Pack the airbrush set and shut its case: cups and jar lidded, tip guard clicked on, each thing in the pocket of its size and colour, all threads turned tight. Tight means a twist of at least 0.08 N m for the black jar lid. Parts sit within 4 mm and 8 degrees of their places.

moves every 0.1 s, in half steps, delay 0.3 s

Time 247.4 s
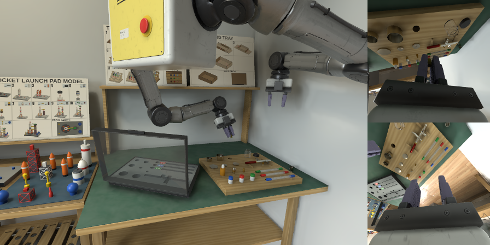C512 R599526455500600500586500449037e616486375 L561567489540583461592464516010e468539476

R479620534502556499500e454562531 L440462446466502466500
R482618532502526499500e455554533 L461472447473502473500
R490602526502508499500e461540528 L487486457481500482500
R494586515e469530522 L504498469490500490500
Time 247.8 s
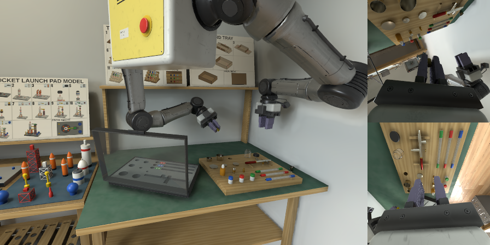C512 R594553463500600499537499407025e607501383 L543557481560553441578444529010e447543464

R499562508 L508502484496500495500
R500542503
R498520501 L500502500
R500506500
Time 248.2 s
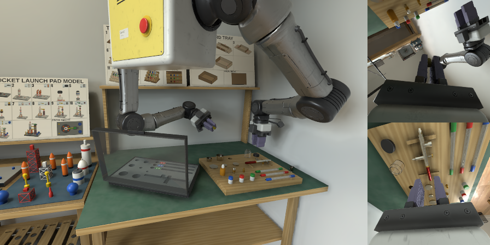C512 R591575468500600499526499403025e599511389 L538553472566535434570438537010e442544454

hold
hold
R500516500
R498534501
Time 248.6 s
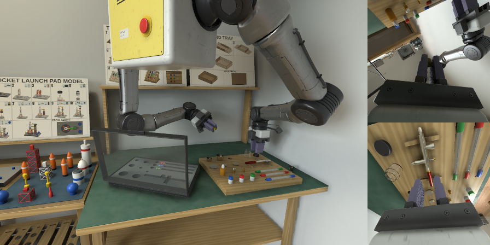C512 R591581469500600500526500404025e597513390 L538553471566535434569438537010e442544454

R497550500
R500556500
R500548500
R500532500
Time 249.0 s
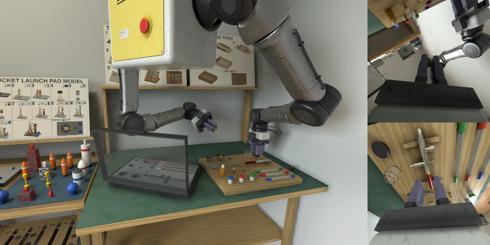C512 R591584469500600500526500404025e595514391 L539553471566535434569438537010e442544454

R500516500
hold
R500500500
R500498500500500500475
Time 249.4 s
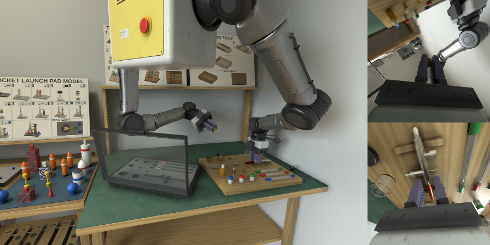C512 R591594469500600500526500404025e591517393 L538553471566535434569438537010e442544454

R500500500
hold
hold
hold
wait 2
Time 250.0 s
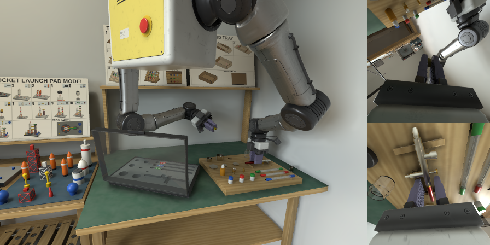C512 R591595469500600500526500404025e591517393 L539553471566535434569438537010e442544454

hold
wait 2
R500482500
R500462500502494499500
R500444500509468498500e534474476
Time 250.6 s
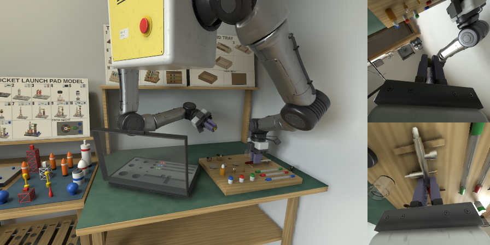C512 R591595469500600500526500404011e591517393 L539553471566535434569438537010e442544454

R498436497516442495500e546466464
R490434485518428491500
R481440472519422488500
R471452459519422485500
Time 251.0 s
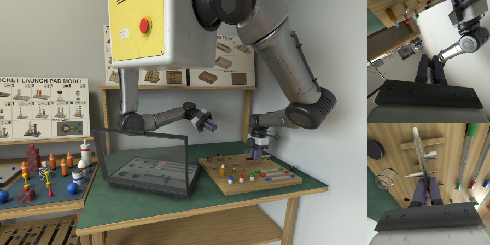C512 R590588469501600503536502407011e595515391 L538553471566535434569438537010e442544454

R463464453519422482500
R456472448518422478500e526470439
R454478447517424476500
R449480451516424472500
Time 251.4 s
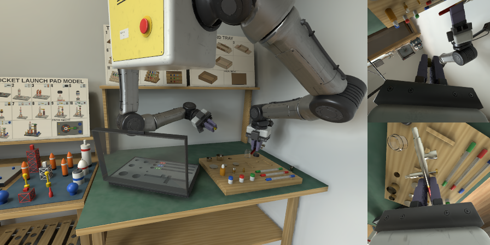C512 R587575464504598518580508441011e604508378 L539553471566535434569438537010e442544454

R444482458516426469500
R438482470515428468500
R435484482514432466500
R443484499512442467500e501500514
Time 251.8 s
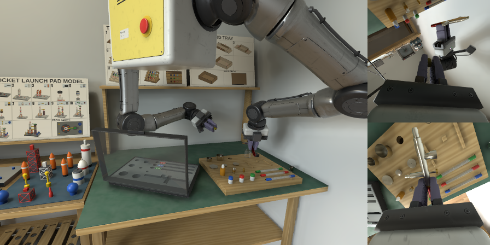C512 R577570452507594534600495495011e608502366 L539553471566535434569438537010e442544454

R453484511511454471500
R470486516508470481500
R478492515504482489500
R491496507
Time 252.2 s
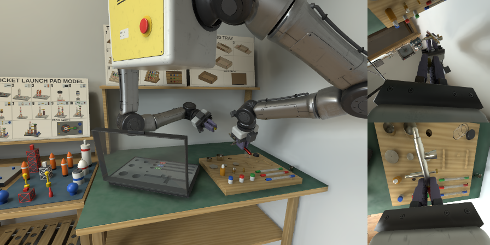C512 R563566448508587548586469541011e608502365 L538553471566535434569438537010e442544454

hold
hold
R500500500
L502500499496502498500
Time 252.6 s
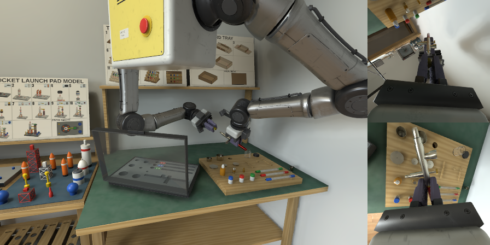C512 R559564451509585553574459553011e608503369 L538553471566535434569438537010e442544454

L506504495484514492500
L514508492473524485500
L518510491469528484500
L515508490473524485500
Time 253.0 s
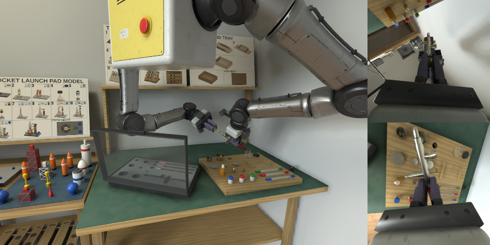C512 R558564451509585553575459553011e608503369 L539553471566532432569438537010e442544454

L511506491484514492500
L507506492
L505504493
L503502495
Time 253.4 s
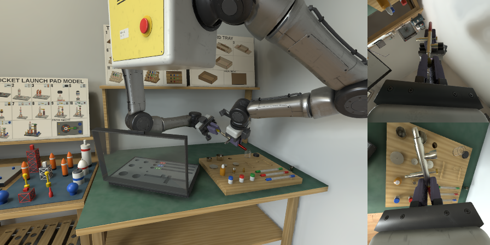C512 R559564451509585553575459553011e608503369 L542555469554510416569438537010e451544459

L502498496
L501496494503500500500
L499498496511492504500
L499500496520482510500
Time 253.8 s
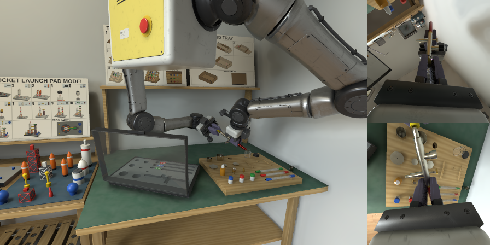C512 R559564451509585553575459553011e608503369 L543556468553509416569438537010e452544459

L500500497524476514500
L503500498524476514500
L503500498520482510500
L503502498513488507500
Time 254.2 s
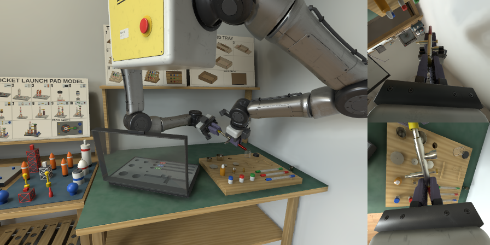C512 R558564451509585553575459553011e608502369 L543556467559520422569438537010e449544457

hold
L502500499503498500500
hold
hold
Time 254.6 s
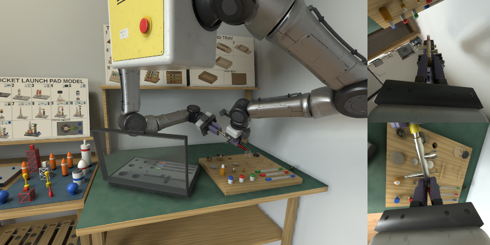C512 R559564451509585552575459553011e608503369 L544556466566534433569439537010e445544452

L503502498
L506502495
L507504492
L507504492
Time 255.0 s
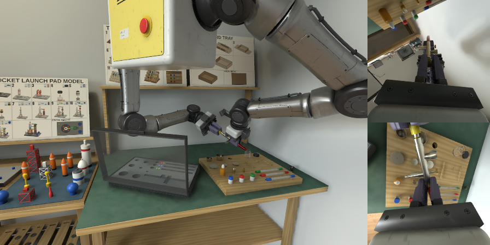C512 R559564451509585553575459553011e608503369 L544556466567535434569438537010e445544452

L508504491
L510504490
hold
hold
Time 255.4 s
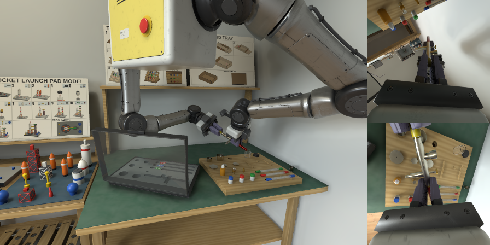C512 R559564450510585552575459552011e608502369 L545556465567535434569438537010e445544451

L500500497
L497498502
L494496505
L495496507
hold
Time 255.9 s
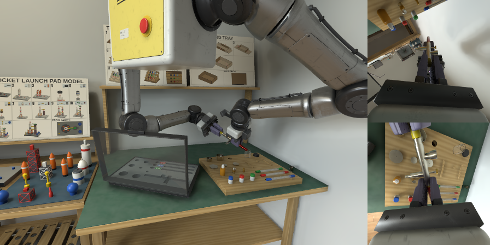C512 R559564450510585552575459552011e608502368 L545557465567535434569438537010e445544451

hold
hold
L500500500500500500516
L502500499
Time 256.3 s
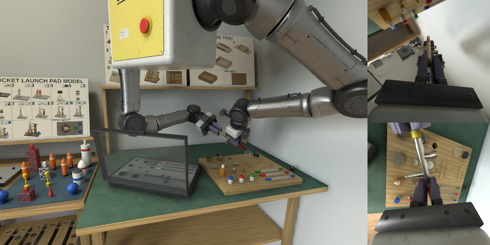C512 R558564451509585553575459552011e608503369 L544556466566534434569438537010e445544452

hold
hold
hold
hold
hold
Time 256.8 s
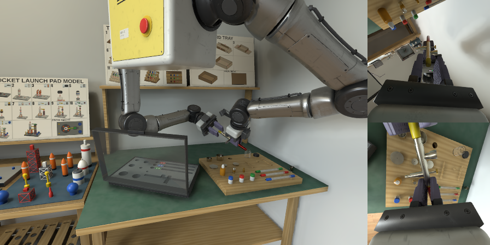C512 R559564451509585552575459553011e608503369 L544556466566534434569438537026e445544452

R512508486500498500500 L489494511
R516516469497496500500 L477490529501500502500
R488528449485490497500 L466496554507498512500
R445532439474482493500 L465508581513496523500
R404528449469474494500e480530552 L469526603519494534500
R380518464468472495500 L480544610521494540500
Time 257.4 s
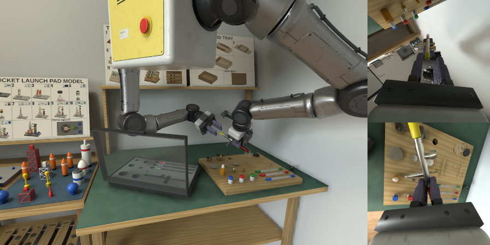C512 R561566448509585552574460554011e608501366 L542555468566535434570438537026e443544453

R372512476468470495500 L487550612524492540500
R369512479468470498500 L486546608525492539500
R370518477469468499500 L486540592523492533500e520484558
R373526478472468499500 L488532575519492528500
